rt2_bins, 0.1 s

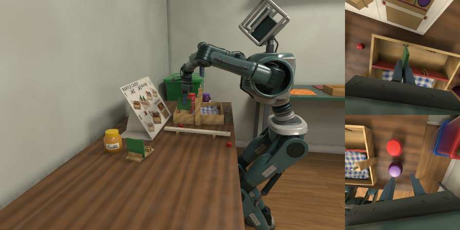R 426 -423 1031, 1 1 -100, 35 -94 -1, 41. L 495 -50 907, 12 1 -99, 7 -100 0, 5. Base. Camera 245 1287 1248, 23 -93 -30, -97 -23 -3

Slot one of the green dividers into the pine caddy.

0 128 128 128 128 128 128 161 129 128 124 129 133 128 255 128 128 128
